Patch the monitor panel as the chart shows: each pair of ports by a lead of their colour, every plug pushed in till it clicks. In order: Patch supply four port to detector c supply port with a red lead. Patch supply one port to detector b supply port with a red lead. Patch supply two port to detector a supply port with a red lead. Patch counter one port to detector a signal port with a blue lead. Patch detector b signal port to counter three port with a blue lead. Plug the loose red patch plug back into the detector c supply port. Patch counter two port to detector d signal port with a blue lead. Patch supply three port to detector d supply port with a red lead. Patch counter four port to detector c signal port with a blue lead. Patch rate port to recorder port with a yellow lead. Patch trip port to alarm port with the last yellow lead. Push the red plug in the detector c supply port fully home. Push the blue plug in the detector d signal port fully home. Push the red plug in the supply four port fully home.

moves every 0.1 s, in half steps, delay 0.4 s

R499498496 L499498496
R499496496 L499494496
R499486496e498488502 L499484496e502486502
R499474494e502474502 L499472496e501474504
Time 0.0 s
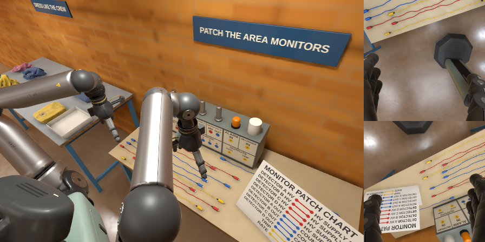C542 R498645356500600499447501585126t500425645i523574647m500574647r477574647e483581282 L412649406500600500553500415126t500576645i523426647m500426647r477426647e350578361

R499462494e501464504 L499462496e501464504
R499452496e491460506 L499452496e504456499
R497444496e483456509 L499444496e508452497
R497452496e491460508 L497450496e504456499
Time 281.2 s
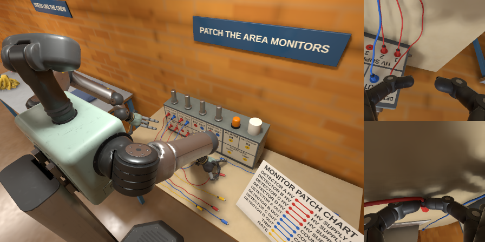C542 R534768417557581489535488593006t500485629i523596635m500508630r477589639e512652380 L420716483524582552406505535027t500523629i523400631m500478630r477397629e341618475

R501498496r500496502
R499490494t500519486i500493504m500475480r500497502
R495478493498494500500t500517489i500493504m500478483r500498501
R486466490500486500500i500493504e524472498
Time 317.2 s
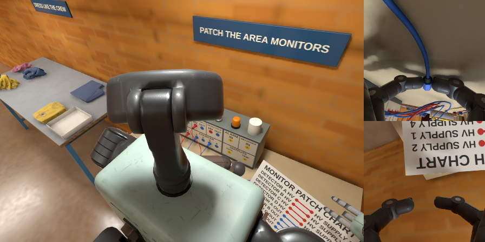C542 R633688312542582539436496577026t500477629i523601631m500521630r477602629e604614210 L530767419462581544438513423010t500519628i523404635m500491629r477406636e473681380

R495498505 L496500501t500482489m500525482r500507504
R490498510500502500500 L496490501r500506503
R482496515 L494472501498506502500r500506503
R477496518500504500500 L494452501500514502500i500506504
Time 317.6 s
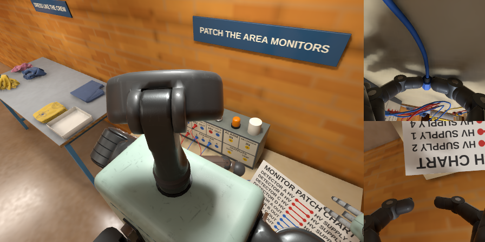C542 R633688312542582539436496577026t500477629i523601631m500521630r477602629e604614210 L530767419462581544438513423009t500518628i523405635m500491630r477411640e472681380

R472496523500506500500 L492436501500522500500t500485490i500504503m500522484r500504502
R467498530500506500500 L492424501500530500500t500488493i500504503m500517489r500504502
R465498532502504500500 L493410507500532502500t500487492i500502501m500519488r500503501
R467498532500506500500 L493402509498530502500t500485491i500499499m500521486r500501500
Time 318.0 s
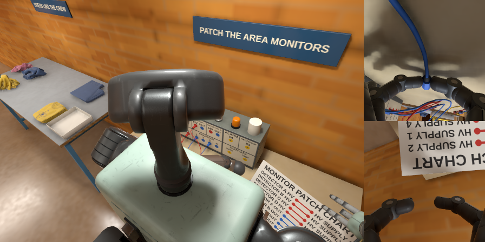C542 R632688314542582538437496578026t500477629i523601631m500521630r477602629e606614213 L530765419462581545436512424009t500517629i523410639m500491631r477419644e470681381

R467498532500506500500 L493394509498530502500t500484489i500497498m500523483
R465498534500506500500 L493392509498530502500t500482488m500525481e477514482
R465498532500506500500 L494388511498530502500r500499500e489516473
R465496532500506500500 L494390511501528504500
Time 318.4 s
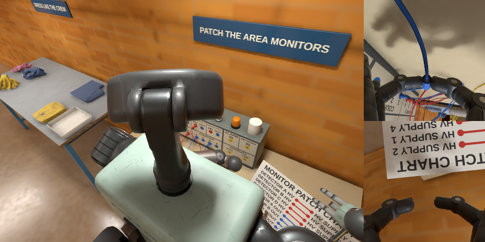C542 R625687320544582537440496580026t500477629i523601631m500521630r477602629e614610223 L529749420472581551422512439009t500517629i523415642m500491631r477423646e458683383

R465498532500506500500e527474609 L495392515501528504500
R465498534500506500500e520466614 L498394523501528504500
R467498532500506500500e511462612 L507410539499526504500
R467498530500506500500e502456613 L516424558499524504500t500483488m500525482
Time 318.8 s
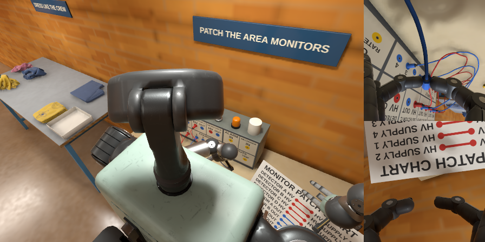C542 R619687327545582535444495583026t500477629i523601631m500521630r477602629e624606242 L528725423484582555410511458009t500517629i523415643m500491631r477423645e451686379

R470498528500506500500e494456603 L523446571501520504500t500485489m500522484
R474498525e488458583 L526462577501516504500t500488492i500498499m500517489r500502501
R479498518500504500500e487466565 L522472565500512502500t500491494m500514492
R486498511e489476542 L514482544500510502500r500501500
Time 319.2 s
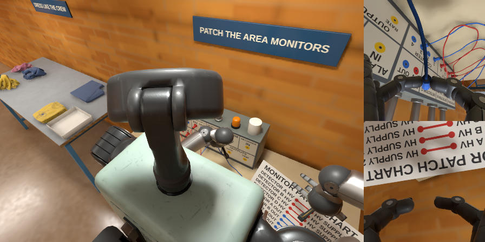C542 R612687334546582534447495585026t500477629i523601631m500521630r477602629e628600266 L529703428494582557403508477008t500517629i523414642m500490631r477423646e455687375

R490496504e494486521 L506488523
Li500499499m500512493r500499499
Lm500513493r500498499
Lm500512493
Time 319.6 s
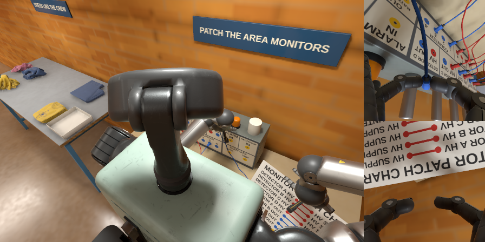C542 R607687340548582532450495587026t500477629i523601631m500521630r477602629e626591284 L534694444499582557401505490009t500517629i523413642m500491631r477424646e464683380

Li500502501
Li500503502
Lt500490493i500504502m500515491
R496498499 Lt500488492m500518489
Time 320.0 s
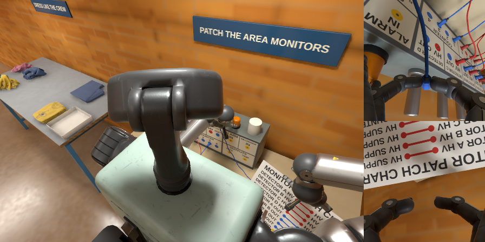C542 R607687340548582532451495587026t500477629i523601631m500521630r477602629e625589287 L535693447499582557400505492009t500517629i523413641m500490631r477424646e465682382

Lt500487491i500501500m500519488
Li500502501
L495498495i500503501
L485494486500502500500
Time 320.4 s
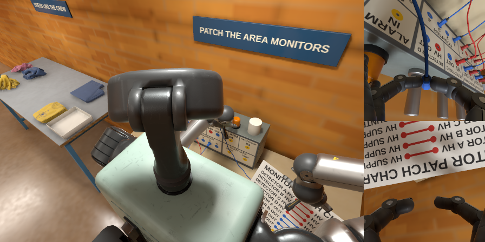C542 R607687340548582532451495587026t500477629i523601631m500521630r477602629e625589287 L535693447500582558400505492009t500517629i523415642m500490631r477423645e465682382

L474490478500504500500t500489493i500504502m500515491
L465488474500508500500t500491494i500504502m500512493
L460488479500508500500i500503501
L462492492500508500500
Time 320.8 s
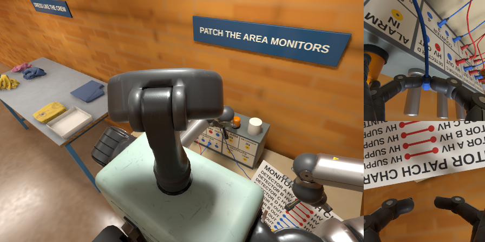C542 R607687340548582532451495587026t500477629i523601631m500521630r477602629e625589288 L535693447499582558400505492009t500517629i523418643m500490631r477423645e464682382

L468496504500508500500
R498500500 L481498505
hold
hold
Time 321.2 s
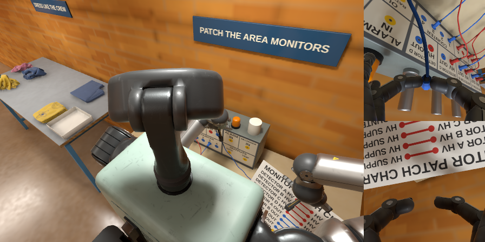C542 R607687340548582532451495587026t500477629i523601631m500521630r477602629e625589288 L529691442502582557400505497009t500517629i523423645m500490631r477423645e461686375

hold
hold
hold
L498498498
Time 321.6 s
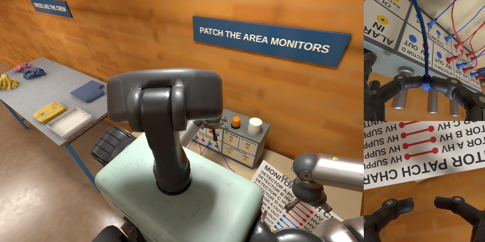C542 R606687340548582532451495587026t500477629i523601631m500521630r477602629e625589287 L525691443505582557400505501009t500517629i523423645m500490631r477423645e460688373

L497498496
hold
hold
hold
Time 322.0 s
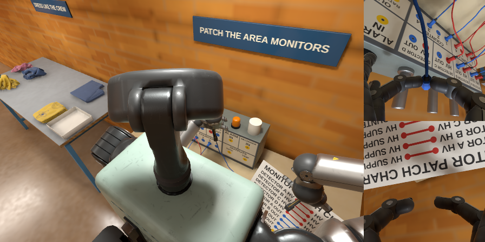C542 R607687340548582532451495587026t500477629i523601631m500521630r477602629e625589288 L525691443504582557400505501009t500517629i523423645m500490631r477423645e460688373

B500504500
B499513500
B498525500
B497536500
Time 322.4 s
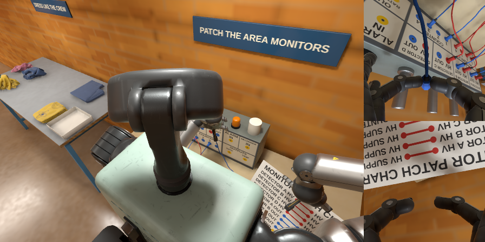C542 R607687340548582532451495587026t500477629i523601631m500521630r477602629e625589288 L525691443504582557400505500009t500517629i523423645m500490631r477423645e460688373

L487500506500502498500 B497547500
B496555500
B495562500
L498498498 B495563500
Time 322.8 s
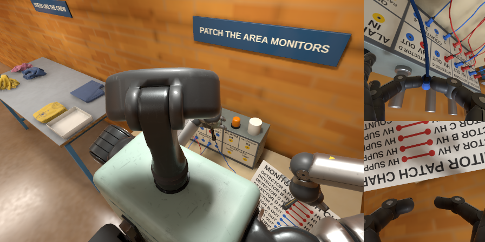C542 R603688342547582532451494587026t500477629i523601631m500521630r477602629e620589291 L522690444504582558400504501009t500517629i523423645m500490631r477423645e455688375

B495564500
B496561500
B496557500
B496549500
